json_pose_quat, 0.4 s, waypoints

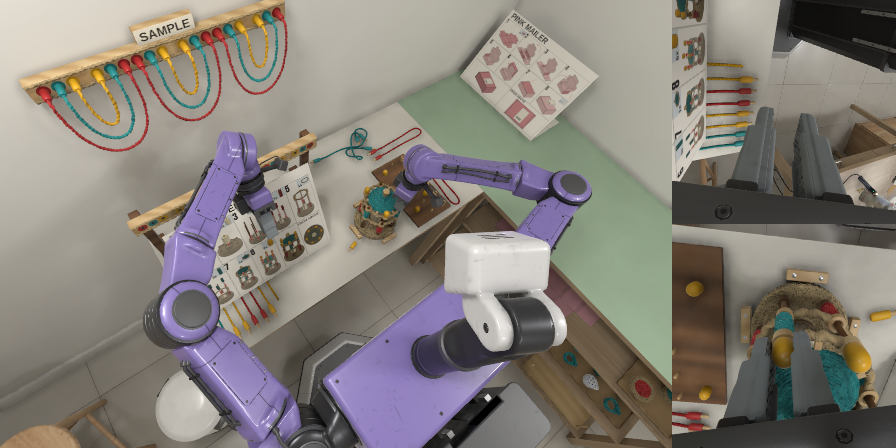R 387 -332 169, 0 0 -100, -26 96 0, 17. L 470 68 312, -50 1 -87, -87 2 50, 19. Base. Camera 122 215 1096, 31 -33 -89, -59 -80 9
{"right": {"position": [0.387, -0.332, 0.169], "rotation": [0.000, 0.133, -0.991, 0.001], "gripper": 0.017}, "left": {"position": [0.470, 0.068, 0.312], "rotation": [0.179, 0.675, -0.691, -0.186], "gripper": 0.019}, "base": [0.000, 0.000, 0.000]}

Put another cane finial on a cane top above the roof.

{"right": {"position": [0.388, -0.332, 0.168], "rotation": [-0.001, 0.136, -0.991, 0.001], "gripper": 0.027}}
